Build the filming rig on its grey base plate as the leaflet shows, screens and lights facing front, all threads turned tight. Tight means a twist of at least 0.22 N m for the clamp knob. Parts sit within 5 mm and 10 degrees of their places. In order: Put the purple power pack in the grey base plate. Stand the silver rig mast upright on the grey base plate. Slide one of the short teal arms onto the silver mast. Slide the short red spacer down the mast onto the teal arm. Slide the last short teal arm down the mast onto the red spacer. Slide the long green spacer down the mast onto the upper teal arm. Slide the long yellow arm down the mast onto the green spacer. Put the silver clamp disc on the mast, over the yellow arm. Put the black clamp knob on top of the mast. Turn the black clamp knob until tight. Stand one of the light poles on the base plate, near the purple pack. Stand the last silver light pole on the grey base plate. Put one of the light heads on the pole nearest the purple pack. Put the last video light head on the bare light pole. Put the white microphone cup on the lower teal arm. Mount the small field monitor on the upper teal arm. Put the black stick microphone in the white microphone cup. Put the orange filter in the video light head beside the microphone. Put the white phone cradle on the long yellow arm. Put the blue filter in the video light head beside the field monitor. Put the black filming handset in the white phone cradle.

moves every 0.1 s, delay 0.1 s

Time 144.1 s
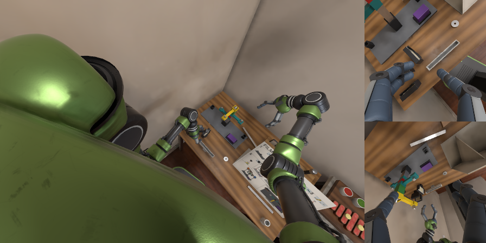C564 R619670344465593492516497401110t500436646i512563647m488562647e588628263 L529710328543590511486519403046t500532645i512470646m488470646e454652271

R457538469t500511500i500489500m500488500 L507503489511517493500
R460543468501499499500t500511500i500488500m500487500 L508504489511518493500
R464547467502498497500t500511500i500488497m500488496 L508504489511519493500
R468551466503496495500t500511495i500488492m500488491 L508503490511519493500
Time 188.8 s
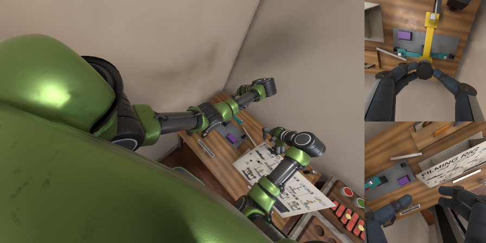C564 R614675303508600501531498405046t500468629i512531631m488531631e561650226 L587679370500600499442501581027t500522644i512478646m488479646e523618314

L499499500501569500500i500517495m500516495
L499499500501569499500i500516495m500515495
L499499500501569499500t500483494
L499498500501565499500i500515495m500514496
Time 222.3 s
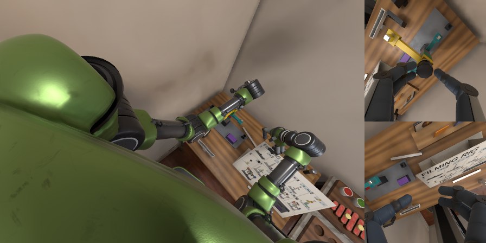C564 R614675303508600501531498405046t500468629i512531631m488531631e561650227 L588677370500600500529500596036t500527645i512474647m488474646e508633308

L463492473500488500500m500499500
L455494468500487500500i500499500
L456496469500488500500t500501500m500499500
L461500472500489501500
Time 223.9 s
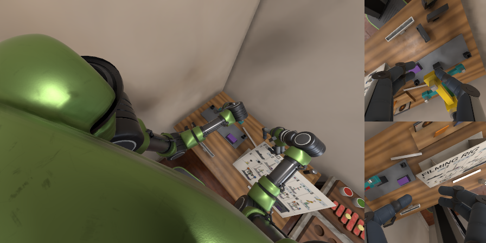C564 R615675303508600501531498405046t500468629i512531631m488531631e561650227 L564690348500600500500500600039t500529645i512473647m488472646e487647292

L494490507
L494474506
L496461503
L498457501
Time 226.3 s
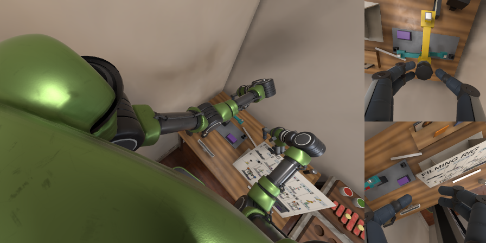C564 R614675303508600501531498405046t500468629i512531631m488531631e561650227 L587680370500600500435500576040t500529645i512473647m488472646e523619314

L499499500500503500500t500496500i500505500m500504500
L499499499500506500500t500496500i500503500m500504500
L499499499500521500500t500495499i500504499m500504499
L499500500500539500500t500487496i500511497m500510497
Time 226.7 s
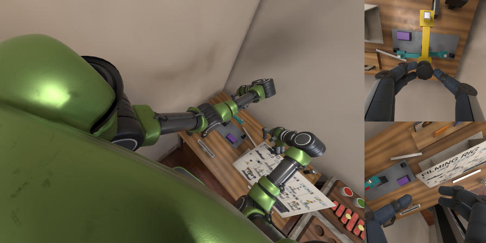C564 R614675303508600501531498405046t500468629i512531631m488531631e561650227 L587680370500600500437500578031t500525645i512477647m488476646e522619313

L499499500500552500500t500483493i500514495m500513496
L499499500500557500500t500485494m500512496
L499499500501558499500t500483494i500515495m500514496
L499499500501558499500
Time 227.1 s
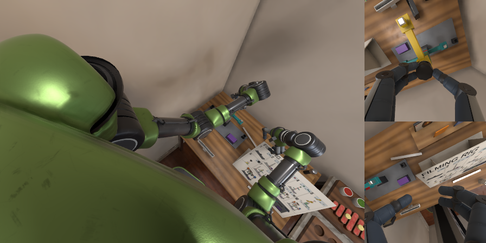C564 R614675303508600501531498405046t500468629i512531631m488531631e561650227 L588680370500600499494501600026t500522644i512479646m488478646e515628310

L499499499501558499500t500483494
L500499499501555500500
L500498500501539499500
hold
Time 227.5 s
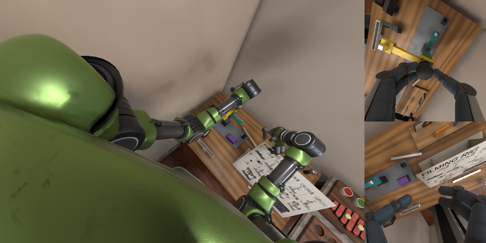C564 R614675303508600501531498405046t500468629i512531631m488531631e561650227 L588680369500600500557501582026t500522644i512479646m488479646e507634308

Lt500484495i500514496m500513496
hold
hold
Lt500486495i500513496m500512497
L498499499t500493497i500507498m500506498
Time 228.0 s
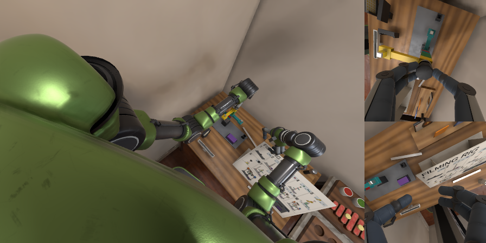C564 R614675303508600501531498405046t500468629i512531631m488531631e561650227 L588680370500600500565500576026t500522645i512479646m488478646e505635309

L498499499500499500500t500500499i500501500m500501500
L498499499500486500500t500501500i500498500m500499500
L498499499500464500500t500502500i500497500m500497500
L498499500500445500500t500503500i500496500m500496500
L498499500500435500500
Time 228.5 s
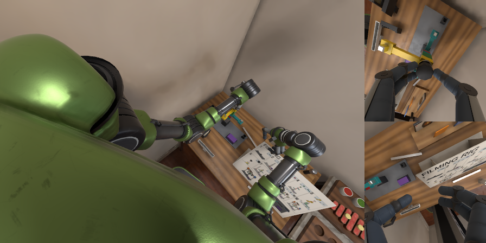C564 R614675303508600501531498405046t500468629i512531631m488531631e561650227 L588680369500600499545501589031t500524645i512476646m488476646e506635308

L499499500501431500500t500502500
L499499500501430501500i500498500
L498498500501430501500t500501501i500498500m500499500
L497498500501430501500t500502501m500499500
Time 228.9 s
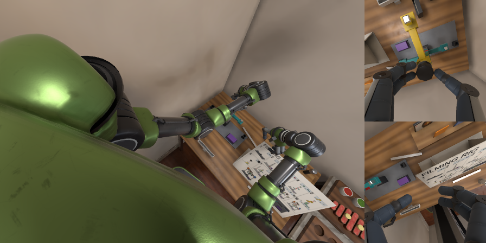C564 R614675303508600501531498405046t500468629i512531631m488531631e561650227 L587680370501600499466501594036t500527645i512474647m488474646e516627310

L497498499501443500500
L497497500501465501500m500499500
Lt500501500
hold
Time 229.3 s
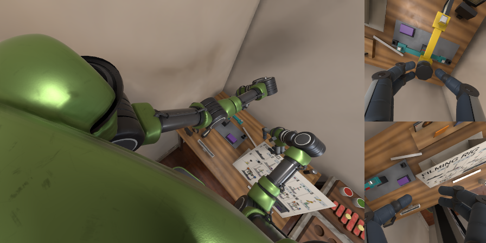C564 R614675303508600501531498405046t500468629i512531631m488531631e561650226 L587680370500600501418500558039t500528645i512472647m488473646e526614316

hold
L498499499
Lt500496500i500504500m500504500
Lt500495500i500505500
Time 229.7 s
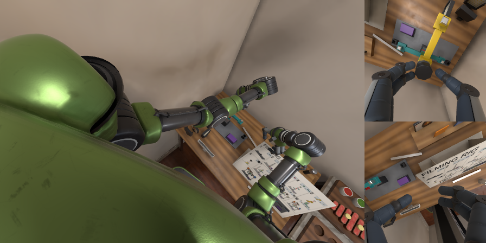C564 R614675303508600501531498405046t500468629i512531631m488531631e561650227 L587680370500600500417499556040t500529645i512472647m488473646e527612317

L498499499500502499500t500495500i500505500m500504500
L498499499t500495500i500505500m500504500
L498500499500503499500t500495500i500505500m500504500
L498499499500503500500t500499500i500501500m500501500
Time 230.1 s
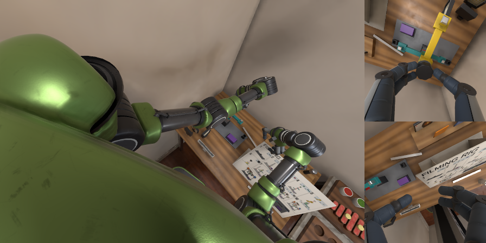C564 R614675303508600501531498405046t500468629i512531631m488531631e561650227 L587680370500600500418500558030t500524646i512477647m488477646e526613316

L498499500500507500500t500491497i500507498m500507498
L499500500500525500500t500481492i500515494m500514495
L500500500500546500500t500474488i500521492m500520493
L499499500500561500500m500520493
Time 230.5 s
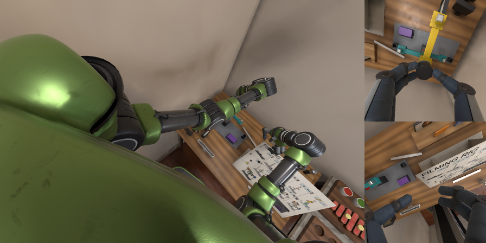C564 R614675303508600501531498405046t500468629i512531631m488531631e561650226 L587680370500600500430500571026t500521645i512478646m488478646e525615315

L499499500501563500500i500521492m500520493
L498498500501546500500
hold
hold
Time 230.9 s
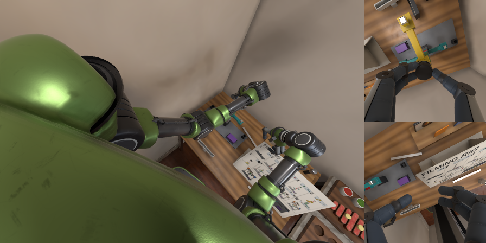C564 R614675303508600501531498405046t500468629i512531631m488531631e561650227 L588680370500600499486501599025t500521644i512478646m488478646e515628310

hold
hold
hold
hold
hold
